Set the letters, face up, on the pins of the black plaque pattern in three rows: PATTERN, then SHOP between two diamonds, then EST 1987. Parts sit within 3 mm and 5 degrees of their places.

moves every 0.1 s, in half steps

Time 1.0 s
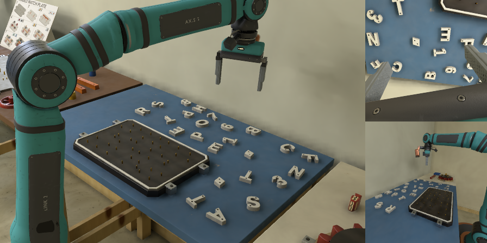C526 R544600514500600500406500534110

R498498498500500500460
R493502505500500500460
R486508514500502500460
R472524532500504500469
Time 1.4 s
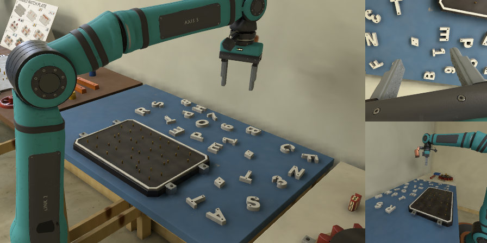C526 R542601516500600500406500535060

R459542552500506500500
R445564570500508500500
R436580581502510498500
R433594584502512498500
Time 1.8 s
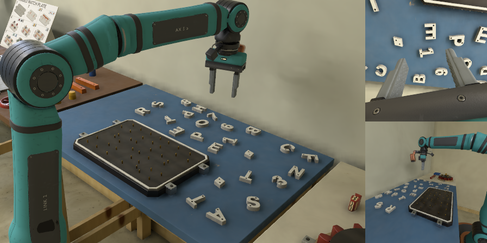C526 R533613529500600500408500540058

R435604582502512500500
R442614575502512500500
R448622566502512500500
R457620552502512500500
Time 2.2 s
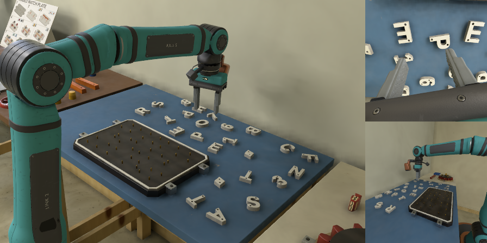C526 R524632541500600500411501546058

R465614541500512502500
R478592527
R486566516500506500500
R493536507
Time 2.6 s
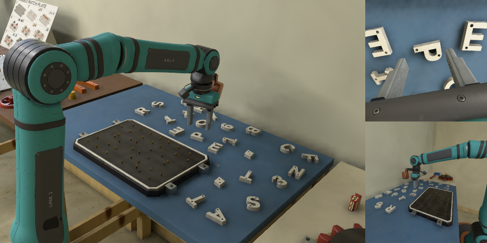C526 R519651547500600499414500551058

hold
hold
R498498498
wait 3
R498496498
R496494499
hold
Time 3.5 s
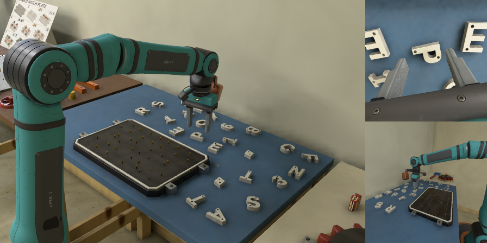C526 R519652547500600500414500552058

hold
hold
R500516498
R500534498
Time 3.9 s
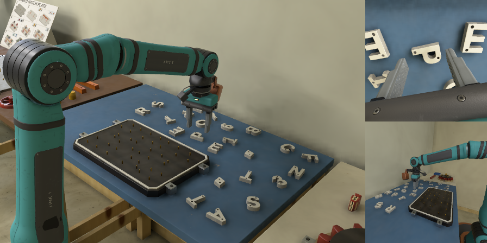C526 R519653547500600500414500552058

R500546498
R500542498
R498530498
R498516500
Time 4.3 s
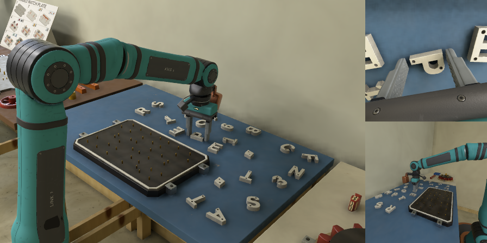C526 R519660547500600500414500552058

hold
R498500498
R498498498502500500482
hold
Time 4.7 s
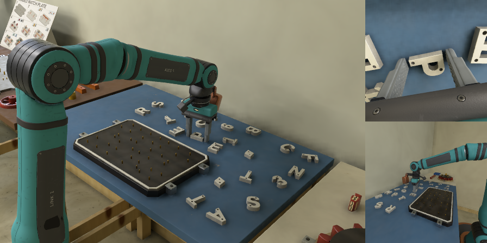C526 R519661547500600500414500552058

hold
hold
hold
hold
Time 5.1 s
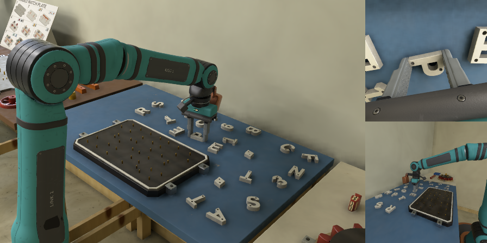C526 R519661547500600500414500552047

hold
hold
hold
R498498498500500500490
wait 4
R498482498
R496464499500502500500
R486442500500510500500
R470434504500524500500
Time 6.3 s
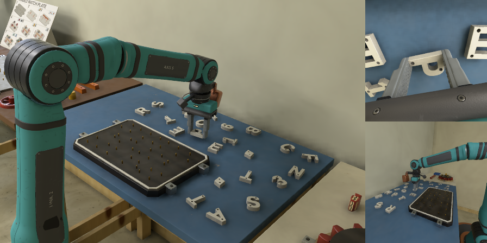C526 R518656547500600500415500553047

R443438508500546500500
R415454512500568500500
R391472515500586500500
R375486519500598500500
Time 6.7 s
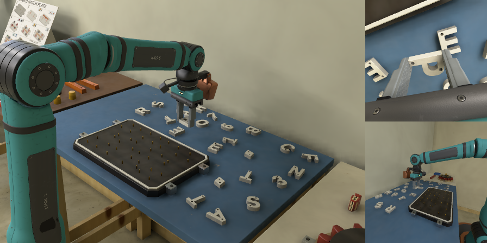C526 R505647549500600500441500581047

R371496520500604502500
R371498520500604502500
R373498517500602502500
R373498517500602500500
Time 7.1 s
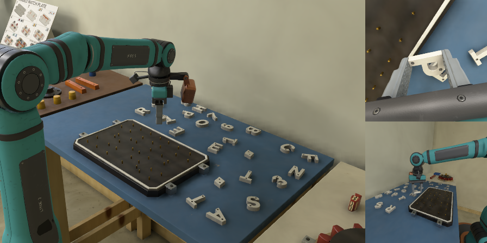C526 R485647552500600500494500600047

R377502517500600500500
R385506516500594502500
R405514513500578502500
R433516509502556502500
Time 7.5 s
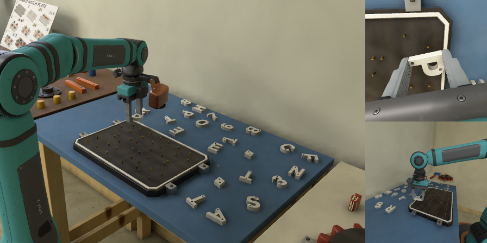C526 R464648555501600500552500585047

R460514505502532502500
R482508502500514502500
hold
hold
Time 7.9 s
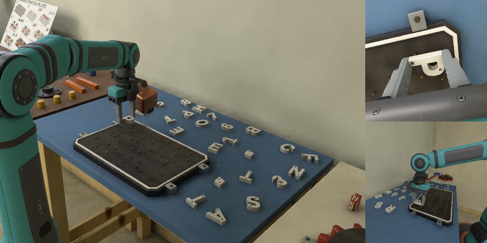C526 R457651556500600500568500574047

hold
hold
hold
R500508498500502500500
R500518498
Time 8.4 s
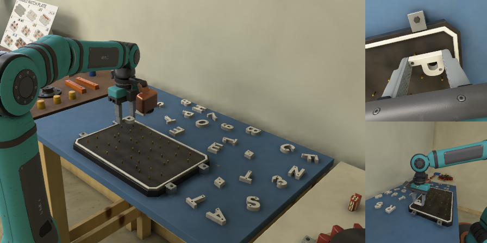C526 R457651556500600500568500573047

R500526498
R500524500
R500518500
R500510498500500500511
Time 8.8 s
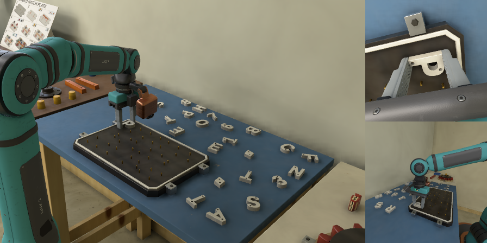C526 R457656556500600500568500573047

R500504498
hold
hold
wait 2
R500482498
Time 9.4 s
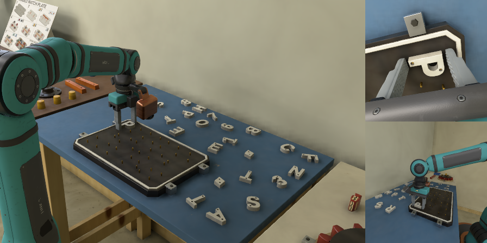C526 R457656556500600500568500573058

R501466496
R506456487500496500500
R514460472500492500500
R531468447500482500500
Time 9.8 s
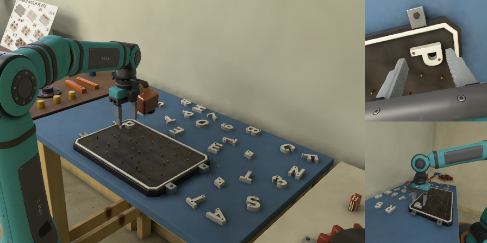C526 R458651555500600500567500574058

R548478423500474500500
R563488399500466500500
R571494383500462498500
R576498377500460498500
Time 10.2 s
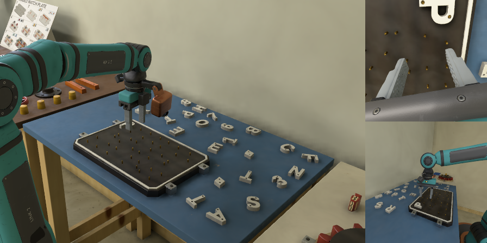C526 R468648539499600500551500586058

R578498374500458498500
R580498374500458498500
R579498372500458498500
R579498372500458498500
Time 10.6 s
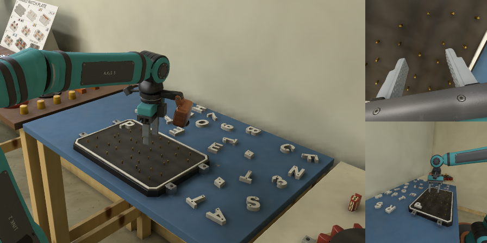C526 R483647516499600501527499596058

R577500372498458498500
R577500372498458498500
R579498372498458498500
R579498372498456498500
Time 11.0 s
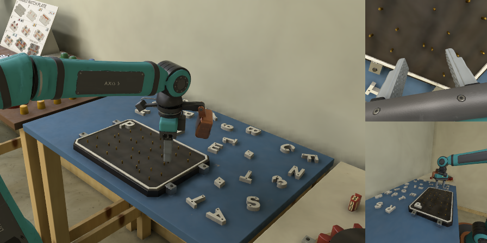C526 R497647494499600501501499600058

R579500372498456498500
R579500372498458498500
R579500372498458498500
R579498372498458498500
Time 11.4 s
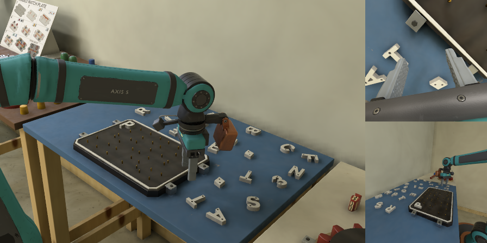C526 R509648474499600501478499598058

R578500374498458498500
R573506383498462498500
R564518396498466498500
R548524421498474498500
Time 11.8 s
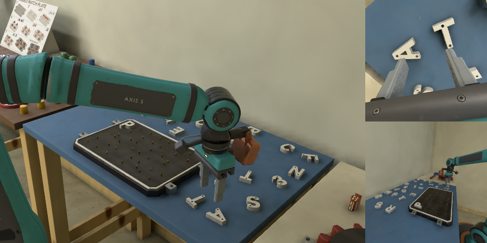C526 R524649451500600501452499588058

R531526447498482498500
R517518474
hold
R499500496
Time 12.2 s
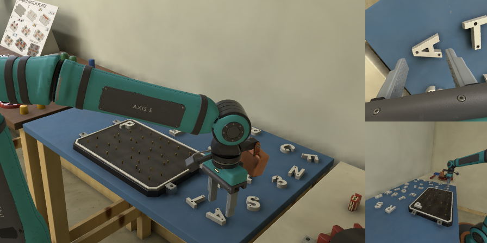C526 R529653444500600500445500584058

R498498498500500500500
hold
R498500500
R498512502
R498526502500498500500
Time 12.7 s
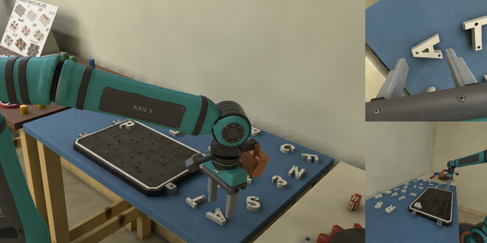C526 R529654444500600500445500584058

R498536502
R498538500
R498528500
R498518500
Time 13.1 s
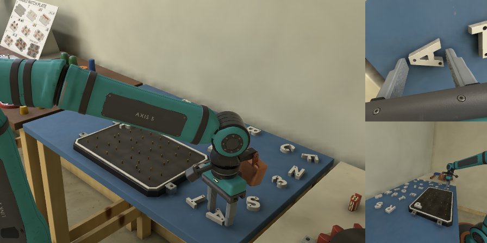C526 R529660445500600500445500583058

hold
hold
R498498498
R498498498500500500482
hold
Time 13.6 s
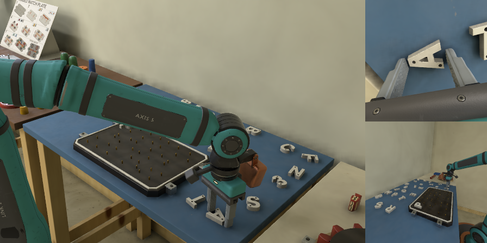C526 R529661445500600500445500583058

hold
hold
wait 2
R498480498500500500490
R498462500
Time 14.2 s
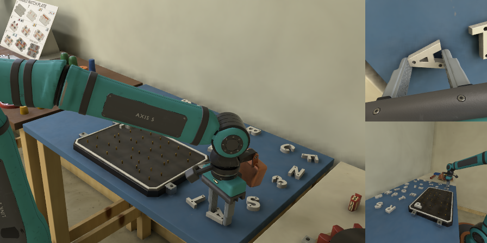C526 R529660445500600500445500583047

R491444509500494498500
R483436525500488498500
R467440551500474500500
R452452575500462500500
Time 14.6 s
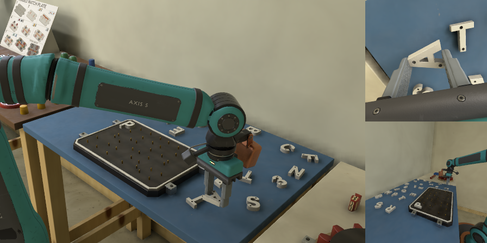C526 R525649451500600499436501577047

R437472601502448502500
R427486615502442502500
R422496624502438502500
R422500626502436500500
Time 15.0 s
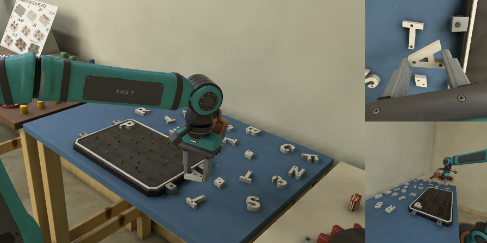C526 R512647471500600499413501550047

R422500626502436500500
R422500626502436502500
R420498626502436502500
R421500628502436502500
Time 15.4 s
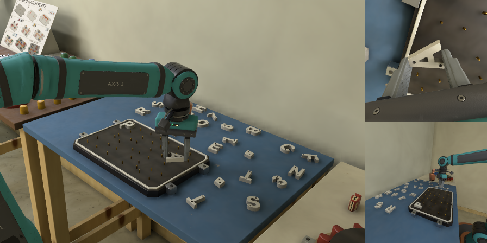C526 R500647491501600499401501517047

R421498628502436502500
R423500628502436502500
R423500628502436502500
R422500626502436502500
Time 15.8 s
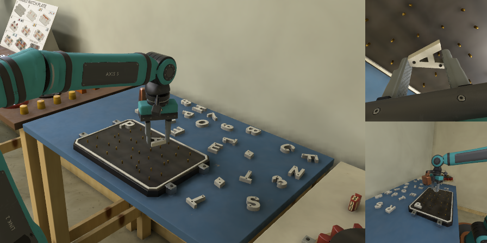C526 R485647517501600499404501472047

R423500628502436502500
R422500626502436502500
R427506617500440502500
R437510601500448502500
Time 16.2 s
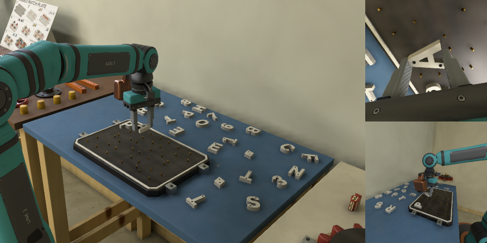C526 R471648539501600499422500438047

R454516575500462502500
R468518549502474502500
R483512525
R493506509
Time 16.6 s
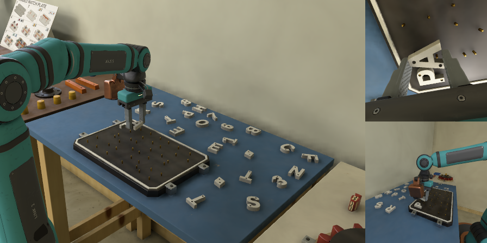C526 R466650547500600500432500427047

hold
hold
hold
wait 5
R502508500
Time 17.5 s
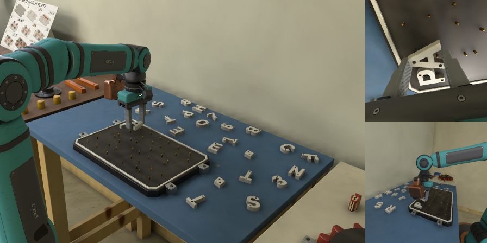C526 R466651547500600500432500427047

R502518500500498500500
R502526500
R500526500
R500518498
